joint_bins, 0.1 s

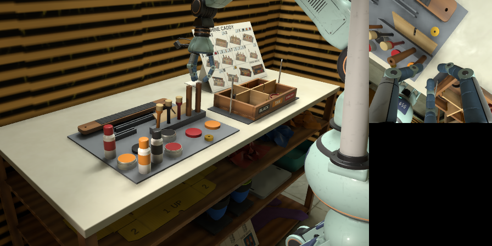R joints 3 37 80 13 64 75, 540 15 145, -12 20 -97, 7 -98 -21, 34, tips 0 -26 146, 21 13 146, -21 12 146. Torso joints 271. Base. Camera -285 911 527, 64 -64 -43, -70 -71 2

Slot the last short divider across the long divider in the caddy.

131 136 119 136 136 124 64 128 128 128 128 128 128 128 128 128 128 128 128 128
